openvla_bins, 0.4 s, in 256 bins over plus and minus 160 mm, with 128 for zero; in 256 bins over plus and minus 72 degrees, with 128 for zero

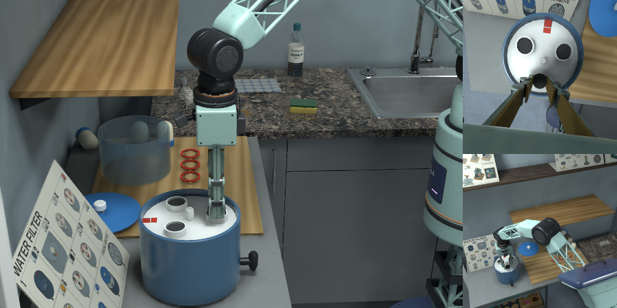R -33 105 1492, 0 89 45, -5 -45 89, 37. Camera 946, 0 -90 -45

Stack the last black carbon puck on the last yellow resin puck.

128 128 128 128 128 128 77
